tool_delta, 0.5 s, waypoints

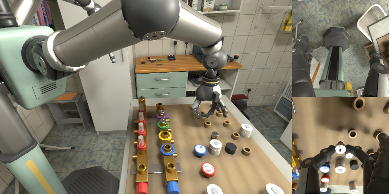R 221 392 486, 1 100 0, 98 -1 19, 19, tips 0 -19 145, 23 83 142, 0 18 146, -23 84 142. L -252 243 844, 0 100 0, 83 0 -56, 126, tips 0 76 145, 23 -74 147, 0 -74 147, -23 -74 147. Base. Camera 482, -2 52 85, 100 4 0

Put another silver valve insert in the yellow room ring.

R469396468501500500485t500510497i500494502m500485495r500493503 L500500500500500500500 B500500500
